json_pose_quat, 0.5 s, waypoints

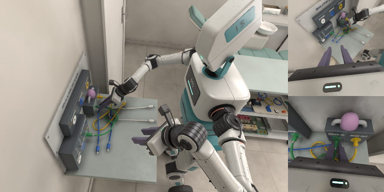R 614 -101 60, 67 3 -74, -11 -98 -14, 16. L 414 288 374, 44 -45 -78, -72 -70 0, 40. Base. Camera 481 648 996, -11 -66 -74, -99 6 10
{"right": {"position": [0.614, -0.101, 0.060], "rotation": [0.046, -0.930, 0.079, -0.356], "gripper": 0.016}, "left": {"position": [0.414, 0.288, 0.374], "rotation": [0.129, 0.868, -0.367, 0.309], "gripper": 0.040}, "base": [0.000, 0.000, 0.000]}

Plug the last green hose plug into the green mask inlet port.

{"right": {"position": [0.638, -0.109, 0.060], "rotation": [0.040, -0.923, 0.085, -0.373], "gripper": 0.000}, "left": {"position": [0.414, 0.287, 0.374]}}
